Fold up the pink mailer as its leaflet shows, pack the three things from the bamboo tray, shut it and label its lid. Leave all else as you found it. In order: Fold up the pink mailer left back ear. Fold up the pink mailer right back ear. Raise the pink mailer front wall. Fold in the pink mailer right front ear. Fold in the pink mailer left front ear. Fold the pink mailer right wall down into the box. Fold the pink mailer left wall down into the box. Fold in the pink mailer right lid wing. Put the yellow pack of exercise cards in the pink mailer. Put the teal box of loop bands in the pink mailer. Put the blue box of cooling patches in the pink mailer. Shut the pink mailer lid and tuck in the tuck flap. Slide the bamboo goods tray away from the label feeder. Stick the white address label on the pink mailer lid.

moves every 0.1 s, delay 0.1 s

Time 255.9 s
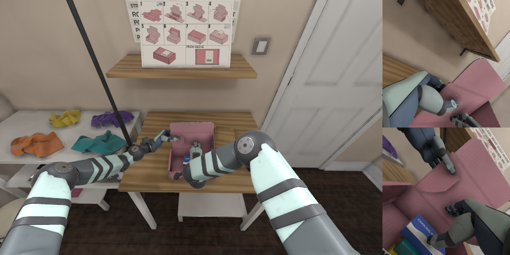C542 R503648363500583556501444583068t516504605i518584606m503585606r490586602e538567305 L484626374600504502502500400005t513477604i517461602m503458602r490454601e413589297 E500542

Lt501481493m501513497
Ri500503499m500503499 Lt502479492i498516491m501511495
Lt502477491i498514492
Li498513492
Rm500505499
hold
Rm500506499 L501500499
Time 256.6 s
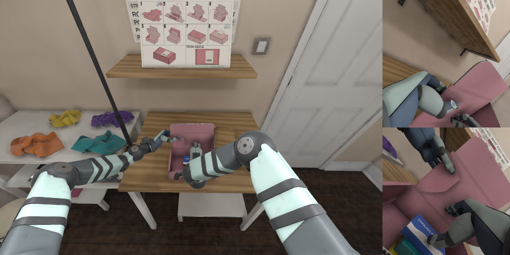C542 R503648363500582557501443582066t516504605i518583606m503583605r490586602e538567305 L484626374600504502502501400003t512480603i517466602m504463604r490454600e413589297 E500542

Rt500493499m500506500 L501499500i498512493m501510494
Rm500506500
L501499500
Rm500505499 L501498500
hold
L501498500
L501498501t503476492i498511494
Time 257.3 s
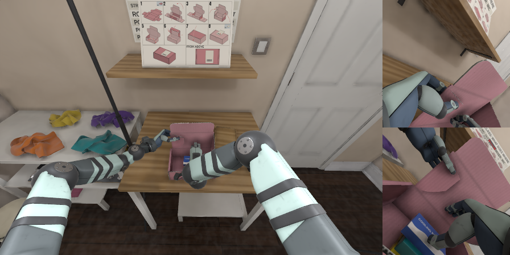C542 R504648363500583556501444583067t516505604i518583606m503586606r490586602e539567305 L484626374600504502502500400003t512480603i517466603m504464604r490454600e413589297 E500542

L501497501
hold
Rt500493500 L502497500
hold
L501497501
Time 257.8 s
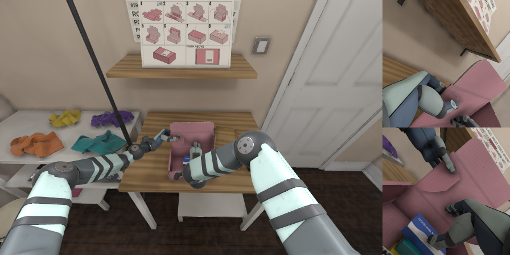C542 R504648363500583556501444583067t516505604i518583606m503586605r490586602e539567305 L484625375600504502502500400003t512480604i517466602m504464604r490454600e413589297 E500542

L501496501
Rm500503499 Li498509495m501510494
L501496500
hold
Rm500502500 L501497500
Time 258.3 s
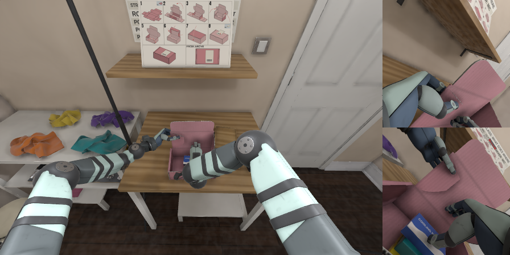C542 R504648363500583556501444583068t516505605i518584606m503587605r490586602e539567304 L484625375600504502502500400003t512480604i517466603m504464604r490454600e414589297 E500542

L501497500
Rm500501500
Li498509495m501510492
Rm500500501
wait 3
Rm500500499
Rm500499499
Lt505475491i499508496m501511493
hold
hold
Lt505472490
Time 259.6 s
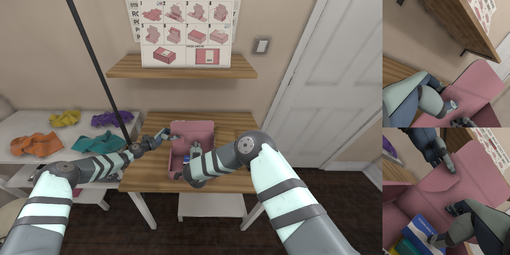C542 R504648363500583556501444583067t516505605i518584606m503586605r490586602e539567304 L484625375600504502502501400003t512480603i517465603m504464604r490454600e414589297 E500542

Rt499493499
hold
hold
Rt499493500
hold
Lm502512492
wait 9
R502506498 L501498505493498500500
R502507498 L501499512487495500500m502513491
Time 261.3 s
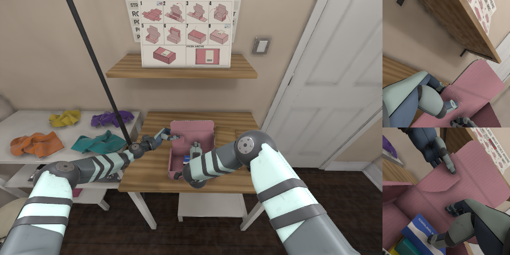C542 R504648363500583556501444583067t516505605i518584606m503586605r490586602e539567304 L484625376600504503503497400003t512480603i517465603m503464604r490454600e414588297 E500542

L501500514485494501500
L501501514484494501500
R501506499 L500501514484493501500
L500502513485494501500
L501505508490496501500
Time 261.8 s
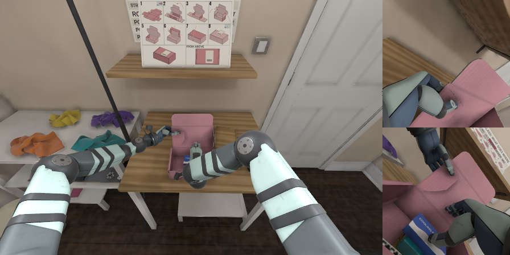C542 R504648363500583556501444583065t516507605i518584606m503586605r490586602e539567305 L484626383599506511513473405003t511479603i517464603m504463604r490454600e415583298 E500542

L501507503m502514490
L501510500
L501512499
L501512498
hold
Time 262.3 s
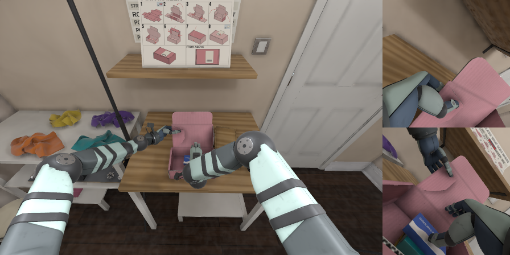C542 R504649364500582557501443582065t516507605i518584606m503586605r490586602e538568305 L484627386599506514515468406003t514480604i517464603m504464604r490454600e417584300 E500542

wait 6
Lt501472489i499508496m502513490
Rt499491499
hold
hold
Rt499491500 Lt500472489i498507497
R501505499
hold
Li499509495m502514489
hold
hold
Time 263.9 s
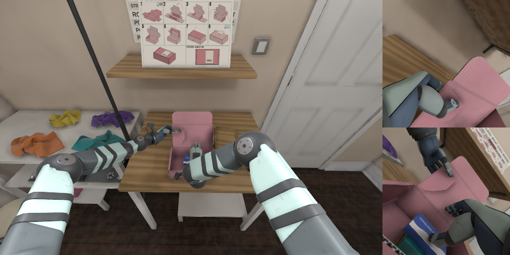C542 R504649364500582557501443582064t516508605i518584606m503586605r490586602e538568305 L484628386599506514515468406003t514479603i517464603m504464604r490454600e417584300 E500542

Lt500472489i499508496
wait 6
Lt499472489
hold
Rt498494501i500502499m500498500r500498500
R501503499t497501500i500499499m500495500r500495500
R501500499i500495499m500491500r500491500
R501488499t497498499i500493499m500490500r500490500
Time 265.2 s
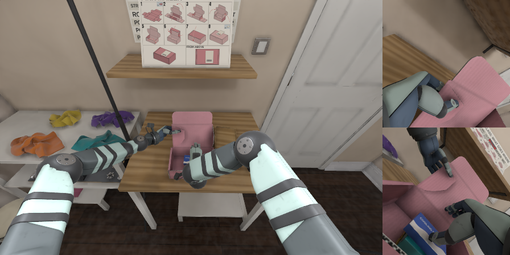C542 R504649363500583556501444583060t515510605i518582606m503582605r490583602e538568305 L484628386599506514515468406003t514479603i517463603m504464604r490454600e417584300 E500542

R501472498t498498499m500494500r500494500
R499462496499498501500i500494499m500495500r500494500 Lt498472489
R496459494497495502500i500496500m500495501
R492458493496493502500t500501500i500499500m500499500
R491457493495492502500t500508500i500496500m500498500
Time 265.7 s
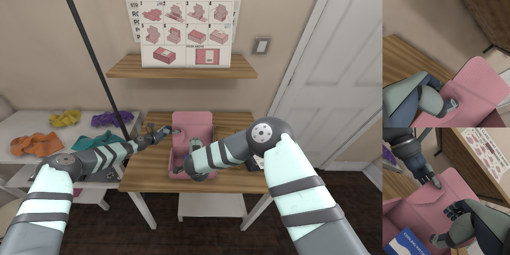C542 R502633361496584554498446584052t513508604i518573605m503572605r490572602e542555303 L484627386599506514515468406003t514479603i517463604m504464604r490454600e417583299 E500542

R490457493494491503500t500500501i500498500
R490458492494491503500t500498500
R493471494496494502500t500496500
hold
R500499499
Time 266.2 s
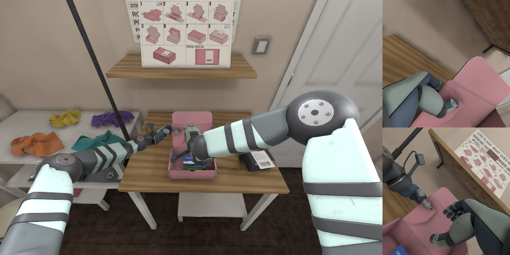C542 R497615358487588546489453587050t513508605i518571605m503571605r490572602e551536295 L484627386599506514515468406003t514479603i517463604m504464604r490454600e416583300 E500542

hold
hold
hold
R502500499
R503501500
Lt497472489m502515488
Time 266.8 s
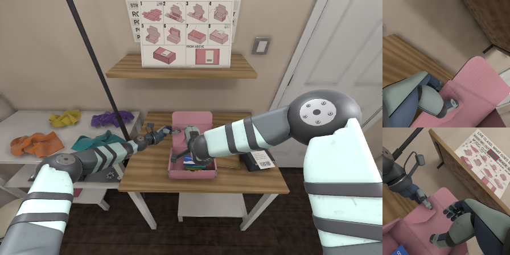C542 R497615358487588546489453588050t513508605i518571605m503571605r490572602e552536295 L484628386599506514515468406003t514479603i517463604m504464604r490454600e417583299 E500542

hold
hold
R498479506500498501500
R494459513500497502500
R492449517500496503500
R492453520499496502500
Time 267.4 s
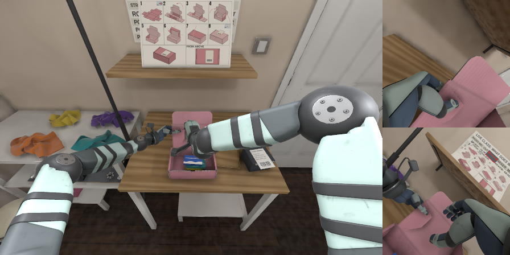C542 R496604362484588545487453587050t513508605i518571605m503571605r490572602e556531291 L484628386599506514515468406003t513479603i517463604m504464604r490454600e416583299 E500542

R495466532e505501501
R498482544500499501500
R500495552
R500499554
R500500553
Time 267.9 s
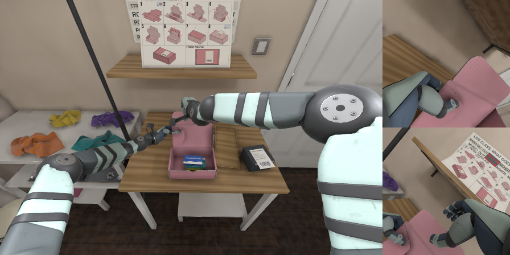C542 R494593382481588543486454587050t513508605i518571605m503571605r490572602e553537295 L484628386599506514515468406003t513479603i517463604m504464604r490454600e417584299 E500542

R501501551
R501509545
R501519534
R500525512498500500500
R500524492496500499500
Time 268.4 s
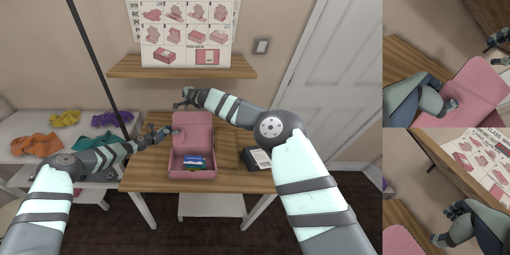C542 R494596404481588543486454588050t513508605i518571605m503571605r490572602e543551301 L484628386599506514515468406003t513479603i517463604m504464604r490454600e417583299 E500542

R501515479494501499500
R502505475491503500500
R502504474489504501500
R502507476488505502500
R502512478486505502500t500496500 Lt498471489i499506497m502516488
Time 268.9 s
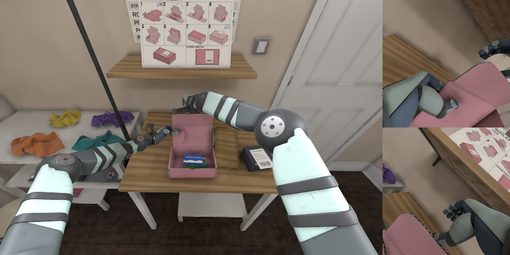C542 R494602396482593533488465593047t512511605i518571605m503571605r490572602e545548301 L484627386599506513514468406003t512480604i517465603m504464604r490454600e416583300 E500542

R502517480484504502500t501495500
R501521483482503501500t501494499 Li499504498
R501524486481503501500 Li499501499m502516487
R501527490481502501500t500492499
R501526493482501502500t500490500 Lt504471489i499503499m502518486r500499501
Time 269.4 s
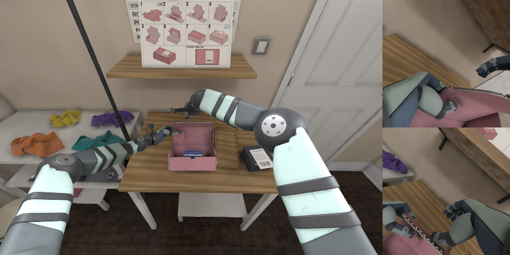C542 R494610386481598506496493600045t513513604i518571605m503571605r490572602e543549301 L484628386599506513515468406003t508480603i517466602m504463604r490454600e416584300 E500542

R500518494488500501500 Li500502499
R500509495t499490501 Lt510472490i498511494m502515490r499498501
Lt512472491r499500500
Rt498491500 Lt513471490i500503499m502516489r500503499
hold
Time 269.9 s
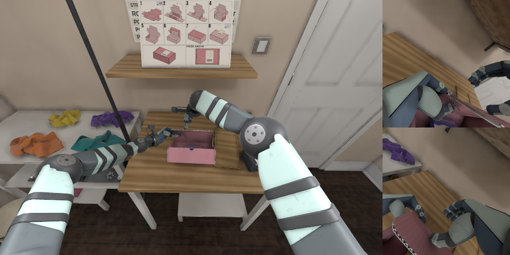C542 R495616383479597490497510599050t514508604i518571605m503571605r490572602e538554301 L484630385599507513515467407001t502480602i516471600m503462605r489449602e417584299 E500542

R501504498 Lt516471490r500505498
R501503498t497495500i500499500m500499500r500499500
R502491498t498503500i500495500m500496500r500495500 Lt517470489i500502499
R504476498t498504500m500495500
R508466492506499498500t498504500i500495500m500495500r500495500e512479496 Lt518470489m502515489
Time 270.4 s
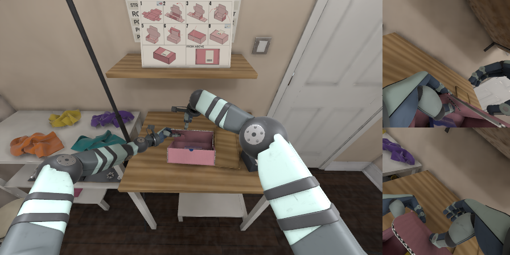C542 R495615384479597490497510599047t514510604i518569605m503570605r490570602e538554301 L484630385599507513515468406002t503480603i516470601m503462605r489450602e417584299 E500542

R511464484513498495500t499504500i500495500m500495500r500495500e530466491
R514467476518497492500i500495500m500495500r500495500e539461486 L501504496t517470488i500505497r500503499
R516473470519496491500t500504500i500495500m500495500r500495500 L500502495
R521482466514489495500t500504500i500495500m500495500r500495500 L500502494
R528491462507482500500t500504500i500495500m500495500r500496500 L500503494t517470488
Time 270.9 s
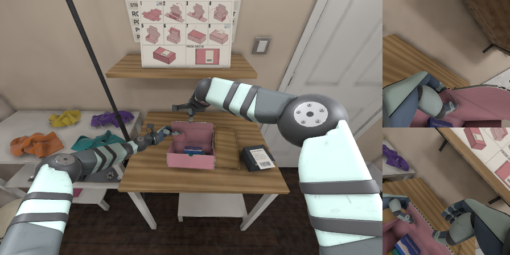C542 R501598376489599511493488599033t512516604i518561605m503562605r490562602e552537295 L484628385599506513515468406003t507480603i516467602m503462605r489451602e416583299 E500542

R535499459502477503500t500504500i500495500m500495500r500496500 L500503495
R536503458500476504500t500504500i500495500m500495500r500496500 L500503495
R534507458499475504500t500504500i500495500m500495500r500496500 L500503494t516470488i499509495
R532511460499475504500t500504500i500495500m500495500r499496500 L500503494
R526516466502476501500t500504500i500495500m500495500r499496500 L500502494
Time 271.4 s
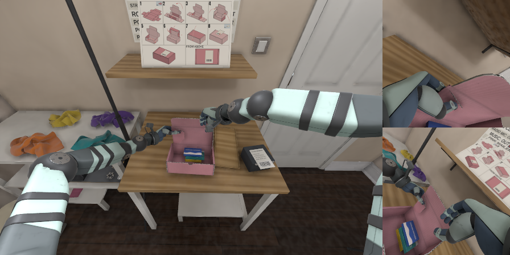C542 R518598354480597512454480586018t513522604i518553605m503554605r490555602e593536281 L483626384599507514515468406003t510480603i517466603m503462605r489453601e414581298 E500542

R520521474505476498500t500504500i500495500m500495500r500496500 L500502494i498511494
R514526480507477496500t500505500r500495500e523523495 L500501494m502515489r501502499
R511529483507477496500t500505500r500496500 L499499495
R509531484507477496500t500502500 L499497496t512471488i498512492m502512491
R508531487508478496500t500506498i500496498m500498499 L500497495
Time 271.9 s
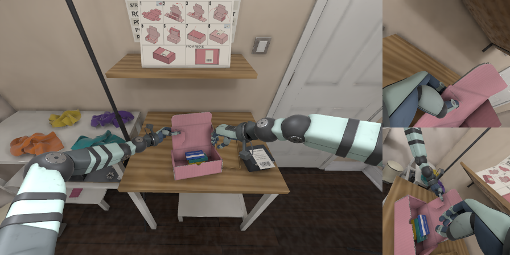C542 R526608343479597512425476561007t513528605i518548605m503548605r489549602e604545276 L483626382599508513515467407002t514480604i517465603m504464603r490455600e413580297 E500542

R506533494506483497500t500502500i500500499m500499500 L500497496
R504535501503490498500i500501500 Lt510471488i498512493m502511493
R501537507m500501500 L499500499
R499536512m500501500
R499526510 Lt508471488m502510493
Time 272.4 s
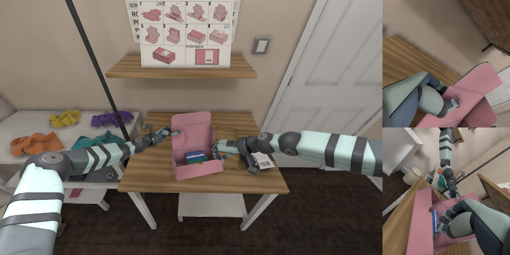C542 R529626342479597515411475538004t513531604i518547605m503547605r489548602e605553281 L483626381599508514515468407002t515480604i517465603m504465603r490455600e412579297 E500542

hold
R500501499501500500500
R500499498
hold
Lt507471489i498513492
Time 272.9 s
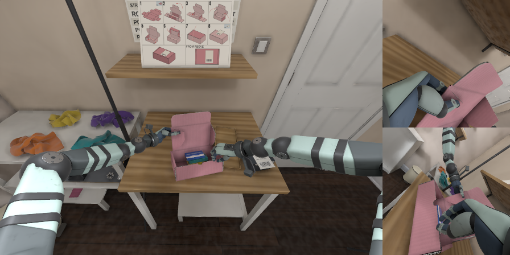C542 R529633344480597515411475538004t513531605i518548605m503548605r489548602e603556285 L483626381599508513515468407002t515480604i517465603m503465604r490455600e412579297 E500542

R499499499
R498498499 L499499498
Lt507471489m502509494
hold
hold
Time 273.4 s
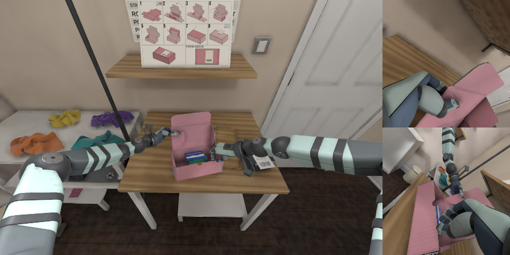C542 R528633344480597515411475538004t513531605i518548605m503548605r489548602e602556285 L483626381599508513515468407002t514480604i517466602m503465604r490455600e412579297 E500542

R505499506497493500500t500497500i500503500m500503500r500503500
R509498513494487501500t500494500i500506500m500506500r500506500
R511497516492484502500t500491500i500509500m500509500r500508500
R510496516492483502500t500489500i500511500m500511500r500509500 L500499499t506471489i498514492
R510497515493483501500t500489500i500511500m500511500r500509500
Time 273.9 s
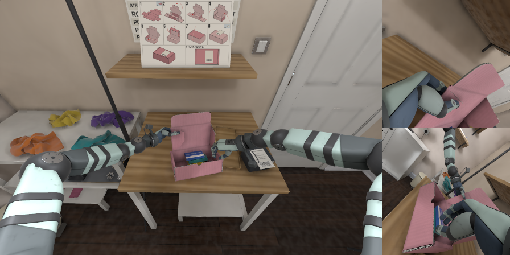C542 R531632349476597502406476524018t513524605i518555605m503555605r489555602e597558290 L483626381599508513515468407002t514480604i517466602m503465604r490455600e412579297 E500542

R509499514493484501500m500507500r500508500
R508503512496490501500
R506507510
R506509508500500500500
R505510507
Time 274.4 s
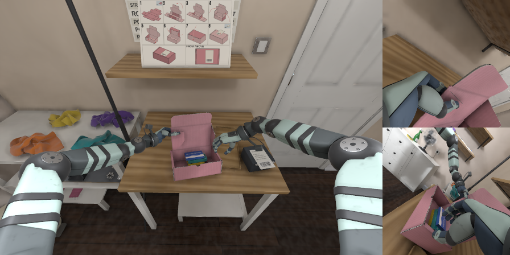C542 R535633356475596491403476508036t513515605i518564605m503563605r489564602e590564296 L483626381599508513515467407002t513480604i517466602m503464604r490455600e412579297 E500542

R503512503
R501513498
R500513495 Lt506471489i498514491m502508494
R500512494
R500513494
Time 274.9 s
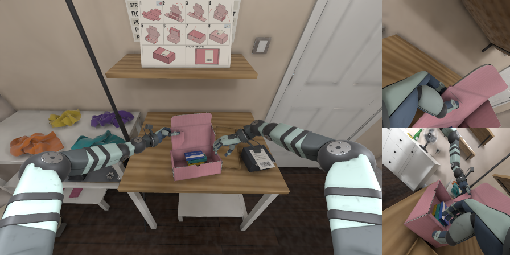C542 R536640357475596490403476508036t513515605i518564605m503563605r489564602e588569298 L483626381599508513515467407003t513480604i517466602m503464604r490455600e412579297 E500542

R500512494
R500508496
hold
hold
hold
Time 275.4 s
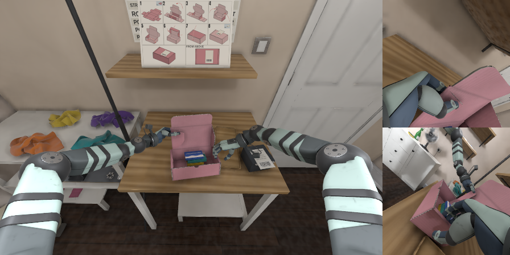C542 R536645356475596490403476509036t513515605i518564605m503564605r489564602e588571298 L483626381599507513515467407003t512480604i517466602m503463604r490455600e412579297 E500542

R497499497500499498500
R493500496500498496500 Li498515490
R492502496500496493500
R493504496500495491500
R496502497501497493500
hold
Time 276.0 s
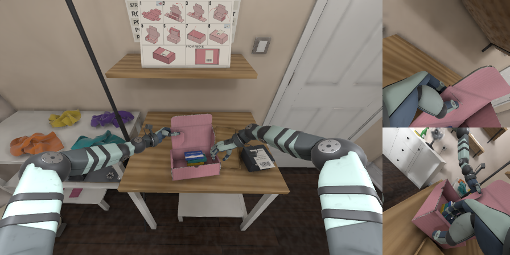C542 R534646355484598489401485504036t513515605i518564605m503564605r489564602e584568300 L483626381599508513515467407003t512480604i517466602m503464604r490455600e412579297 E500542

hold
hold
hold
R500500499 Li497516490m502509495
Rt500505500i500497500m500497500r500497500
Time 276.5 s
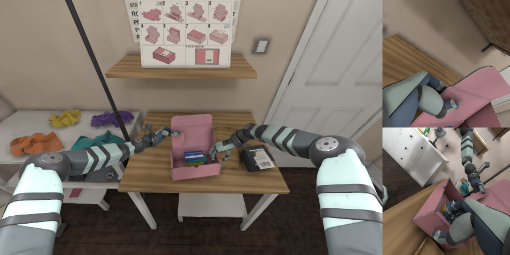C542 R534646355487599490401487503036t513515605i518564605m503564605r489564602e583567300 L483626381599507513515467407003t512480604i517466602m503463604r490455600e412579297 E500542

Rt500506500i500496500m500495500r500495500
Rt500506500i500496500
Rt500505500i500496500m500495500r500495500
Rt500504500i500496500m500495500r500495500
Rt500504500i500496500m500495500r500495500 Lt507472490i497517489
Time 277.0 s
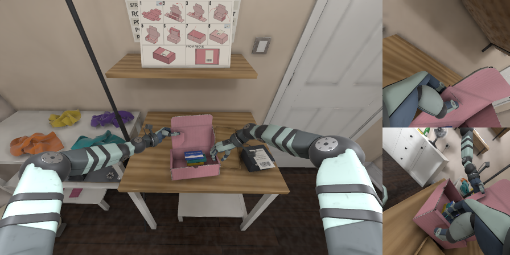C542 R534646355487599490401487503023t513522605i518559605m503558605r489559602e583567300 L483626381599508513515467407003t512480604i517466602m503463605r490455600e412579297 E500542

Rt500504500i500496500m500495500r500501500
Rt500504500i500496500m500495500
Rt500504500i500496500m500501500
Rt500504500i500496500m500501500
Rt500505500i500496500
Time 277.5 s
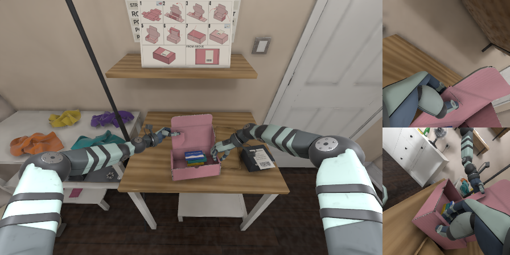C542 R534646355487599490401487503013t513528605i518553605m503555606r489559602e583567300 L483626381599508513515467407003t512481604i517466602m503464605r490455600e412579297 E500542

hold
Rt500506498i500497499m500497499r500499500
Rt501514494i499492497m500494498r501498499
Rt502518491i499489495m500493497r501497499
hold
R500499497t503517492i500488495m500493497 L500499499499500500500
R499500496502501500500i500488496 L499499500497500500500
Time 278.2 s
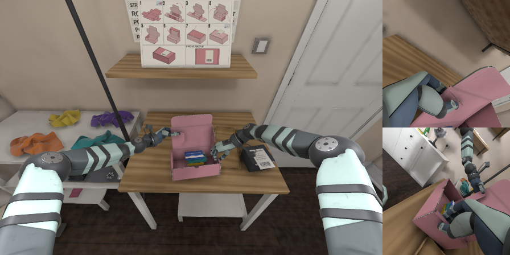C542 R534646354487599490401487503005t512534603i517550605m503553605r490557601e583567300 L483626381599508513515467407003t512481604i517467602m503464604r490455600e412579297 E500542

R498502494504502500500 L499499501496500500500t508471490i497517488m501508495
R498503493505503500500m501493498 L499500502495500500500
R498503493506503501500 L499500503494500500500
R498505492506504501500t503519491i499486495m501492497r500498500e511501495 L499501503493500500500
R497506491507504500500t504522489i499485493m500491496e510500495 L500501503492500500500
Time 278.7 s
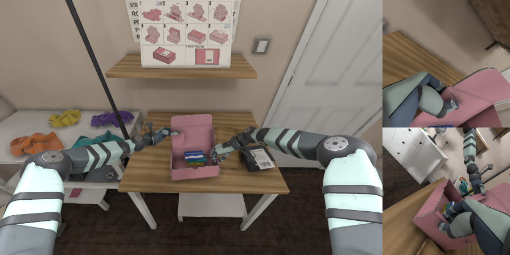C542 R533648353486599497401487505005t513534603i518550605m503553605r490557601e586565298 L483627382599508512515460409003t512481604i517467602m504463605r490455600e413578297 E500542

R497506491507504499500t504523488i499484493r500497500e509500495 L500501503492500500500
R496508491507504499500t504524487 L500502503492500501500
R496509492507504500500r500497499 L500504503492500501500
R496511492506503500500 L500505503492501501500
R496512493505503500500 L501506503492501500500
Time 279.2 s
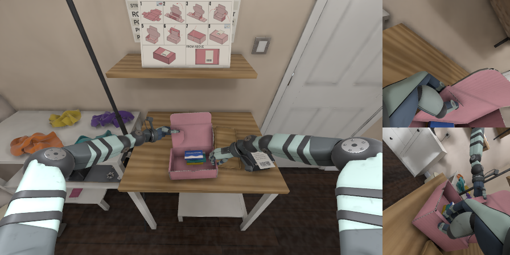C542 R531650350487598511402486511004t512534603i518550605m503552604r490556602e592564296 L482627385599510511514449415003t512480604i517466602m504463605r490455600e415577299 E500542

R496506496506503500500 L499503503494500500500
R497507495505503499500 L500503501495500500500
R497507495 L500503500496500501500
R497507496
Rt507525488i499486494
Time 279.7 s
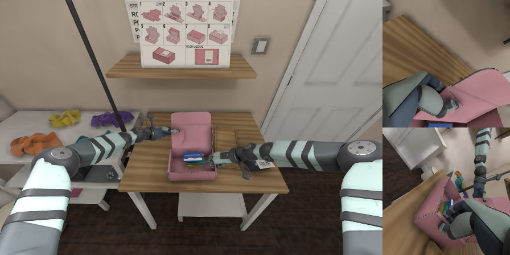C542 R530652349488597521402485514004t510534603i518549604m503552604r490556601e593564294 L482629386599511509514440421003t512480604i517466602m504463605r490455600e417577300 E500542

L500502499
hold
L500503498
L500506497
Rt508525487m501492497 L500509497
L500511496
L500511495
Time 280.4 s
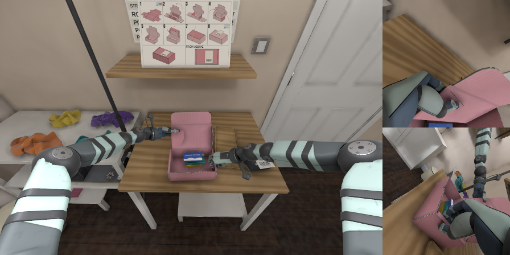C542 R530652349488597521402485514004t511533603i518548604m503552604r490556601e593564295 L482629386599511509514440421003t513481604i517466602m504463605r490455600e417578301 E500542

R497506497499500500500 L500510495
hold
hold
Rt509525487r500496499
hold
L501507493t503471490m501510494
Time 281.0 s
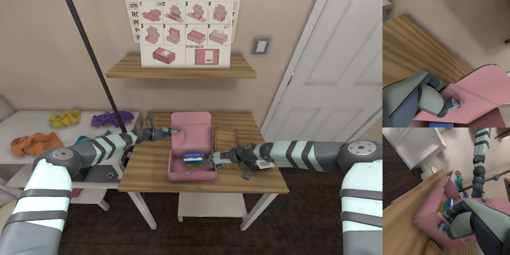C542 R530652349488597521402485515004t511533603i518548604m503552604r490556601e593564295 L482630386599510509513441421004t516481604i517466602m504463605r490455600e417578301 E500542

L501506491
hold
Lt502471490i497518488
hold
L501508495
hold
Rt510525487
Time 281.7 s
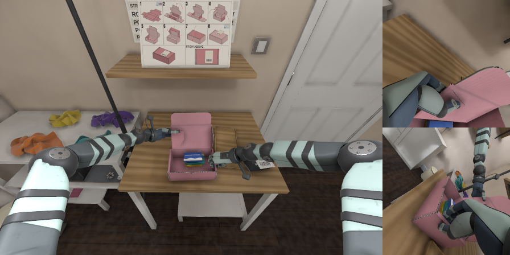C542 R530652349488597521402485515004t511533603i518548604m503552604r490556601e593564294 L482629385599510509514441421004t515482604i517467602m503463605r490455600e416577300 E500542

Rt507517493i499491497m500495498r500497499 L501509496t501471490m502510493
R497504496t502504499i500498500m500499500r500499500 L500511498
R497502496t500499500i500501500m500501500r500501500 L500513499
hold
R498501499i500501500m500501500r500502500
